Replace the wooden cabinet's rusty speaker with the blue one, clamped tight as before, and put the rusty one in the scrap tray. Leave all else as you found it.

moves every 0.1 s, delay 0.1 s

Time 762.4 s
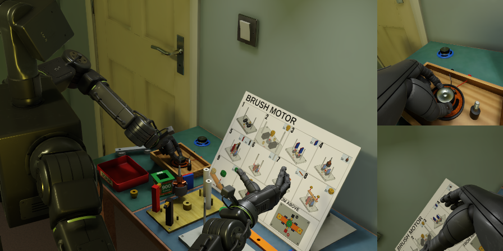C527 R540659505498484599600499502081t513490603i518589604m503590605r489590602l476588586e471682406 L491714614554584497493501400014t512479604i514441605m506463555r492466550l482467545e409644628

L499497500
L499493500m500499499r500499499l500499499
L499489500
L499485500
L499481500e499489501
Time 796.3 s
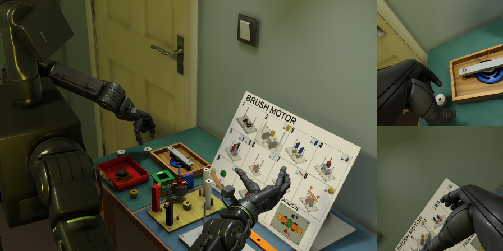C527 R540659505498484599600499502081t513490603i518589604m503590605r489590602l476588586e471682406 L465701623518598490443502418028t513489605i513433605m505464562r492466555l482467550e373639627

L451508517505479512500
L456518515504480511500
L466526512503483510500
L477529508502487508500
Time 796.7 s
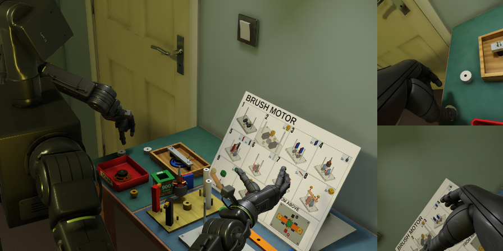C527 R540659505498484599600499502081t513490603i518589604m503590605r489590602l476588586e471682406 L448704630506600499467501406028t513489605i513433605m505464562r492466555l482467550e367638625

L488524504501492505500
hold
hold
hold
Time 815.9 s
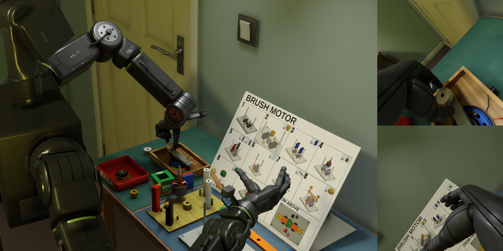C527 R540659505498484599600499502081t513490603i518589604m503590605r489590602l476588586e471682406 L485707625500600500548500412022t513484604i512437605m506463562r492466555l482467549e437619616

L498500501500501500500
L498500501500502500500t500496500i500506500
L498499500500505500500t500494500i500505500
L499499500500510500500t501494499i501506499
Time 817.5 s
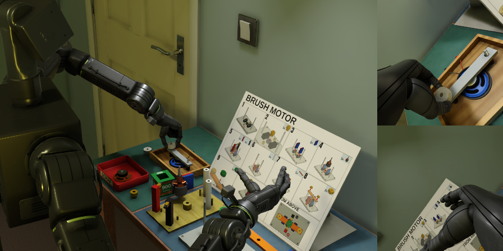C527 R540659505498484599600499502081t513490603i518589604m503590605r489590602l476588586e471682406 L485708625497600500408497460010t512476604i512444605m506463554r492466549l482466544e397633630

Re500502500 L500501502499554498500e500510500
L500500502499553498500
L500501501499555498500r499499499
L500501500498560499500
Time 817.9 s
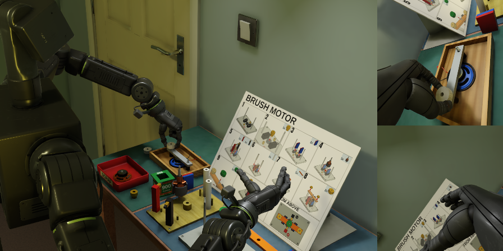C527 R540659505498484599600499502081t513490603i518589604m503590605r489590602l476588586e471682406 L485708626498600502404498528011t514476604i512444605m506462553r492466548l482465543e395635630

L500501499498564499500
L501501499497566499500e549515492
L500500499497554499500
L500500499498534500500
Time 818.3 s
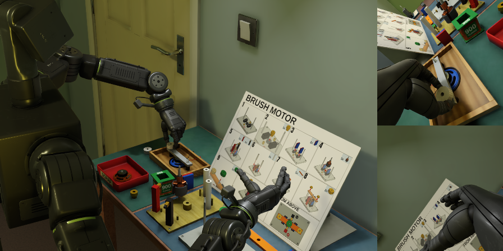C527 R540659505498484599600499502081t513490603i518589604m503590605r489590602l476588586e471682406 L485708626499600502444498583011t514476604i512445605m506462553r491465548l482465543e405640629

L500500499499516500500
Lt498483495r500499499
hold
hold
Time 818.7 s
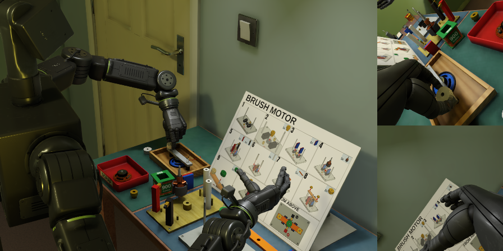C527 R540659505498484599600499502081t513490603i518589604m503590605r489590602l476588586e471682406 L485708626500600501462499593011t514477604i513445605m506462552r491464547l482465543e412641628

L499499499t499488496i503514496
L499498499t500496499i501504499
L499498499499497500500t501500500i500499500
L499498499499492500500t500501500i499498500
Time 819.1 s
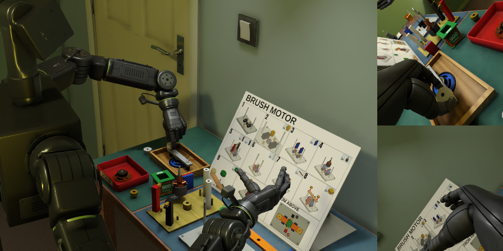C527 R540659505498484599600499502081t513490603i518589604m503590605r489590602l476588586e471682406 L485708626500600501462499593012t514478604i513444605m506462552r491464547l482465543e412641628

L499498499500478500500t500502500i499498500e482493504
L499499499500462500500t500502500i500498500
L498499500501446500500t500505500i500495500m500501502r500500501l500500501
Re502500501 L498499500500436500500m500501505r500501503l500501503e459484505
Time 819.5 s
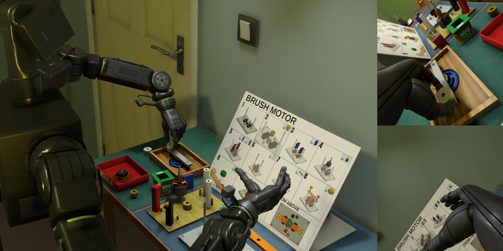C527 R540659505498484599600499502081t513490603i518589604m503590605r489590602l476588586e471682406 L485708626499600501439499580016t514480604i512441605m506462553r491464547l482465543e407640629

L499498499500436499500t499504500m500502506
L499498498499441498500m499501506r500501505l501501504
L500498496499445497500m499500505l500500503e484492501
Re500502500 L500498496499446498500r500500503e490500500
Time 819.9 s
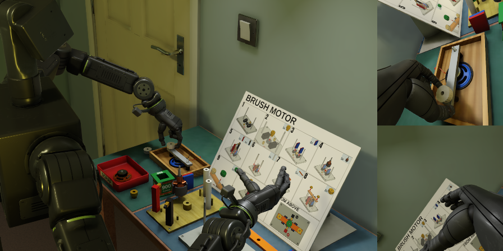C527 R540659505498484599600499502081t513490603i518589604m503590605r489590602l476588586e471682406 L484708626497600501403497523021t513485604i512437605m505464560r492465552l482467547e396635630

L500498498500445498500r500500502l500500501
L501498500501440498500l500500501
L502497501502434497500r500500501
L502497501502429497500r500500501e535508498
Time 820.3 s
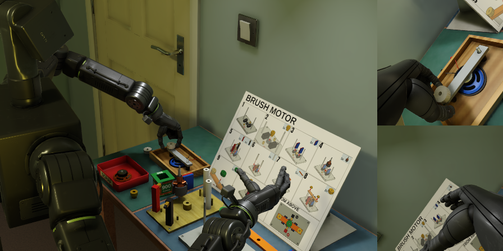C527 R540659505498484599600499502081t513490603i518589604m503590605r489590602l476588586e471682406 L484708625497600499407497463022t513485604i512437605m505463562r492466554l482467549e394635630

L502497501502426498500l501500501e550504495
Re501498500 L501499499502425499500r500501501e565488490
L500500498502425500500e580463480
L499499500502424501500l500501501e588446468
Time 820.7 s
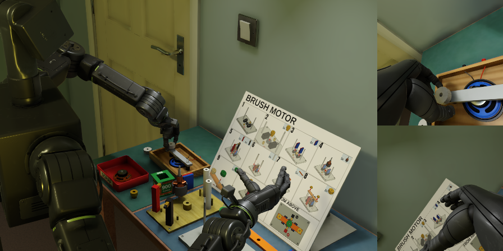C527 R540659505498484599600499502081t513490603i518589604m503590605r489590602l476588586e471682406 L485708625500600498462498407022t513485604i512437605m505463562r492466555l482467550e406636629

L498495503503424501500e584445459
L498492505504435501500e566460461
L499493503503458501500e541476472
L499495502502479501500
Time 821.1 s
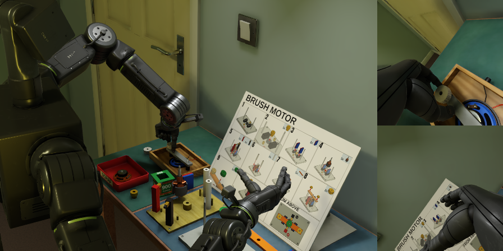C527 R540660505498484599600499502081t513490603i518589604m503590605r489590602l476588586e471682406 L485708625501600500537499407022t513485604i512437605m505463562r492466556l482467551e431621619

hold
L499499500
hold
Lt500497500i500502500
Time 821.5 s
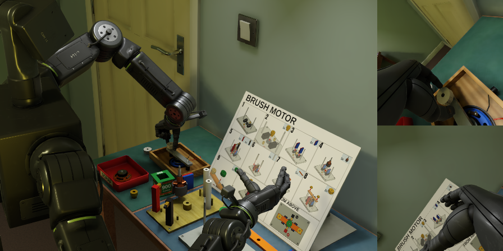C527 R540659505498484599600499502081t513490603i518589604m503590605r489590602l476588586e471682406 L485707625500600501548501412022t513485604i512437605m505463562r492466556l482467551e437618616

L499500500t500495500i500504500
L498500501i500504500
L498500501500501500500t500496500i500504500
L498499501500502500500t500496500i500504500
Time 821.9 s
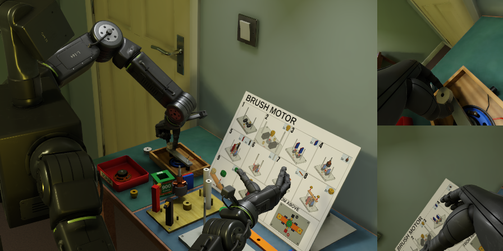C527 R540659505498484599600499502081t513490603i518589604m503590605r489590602l476588586e471682406 L485708625500600501548501412016t513481604i513440605m505463562r492466556l482467551e437619615

L499499500500505500500t500496500i500504500
L499499500500510500500t500499500i500504500
L499500500499524500500t500496499i501504499l500500499
L499501500499540500500t500488497i501511497m500500498r500500498l501500498
